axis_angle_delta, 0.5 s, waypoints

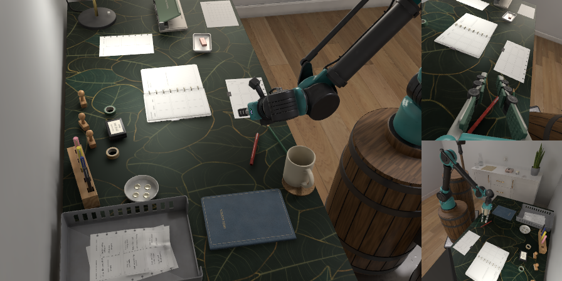R 571 421 123, 68 -23 -69, -33 -95 -1, 24. Camera -154 1241 1109, 51 -47 -72, -66 -75 3

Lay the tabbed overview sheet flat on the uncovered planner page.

position: 3.8 -9.1 -6.7; rotation: -0.03 0.04 -1.00 14.2; gripper: 2.5
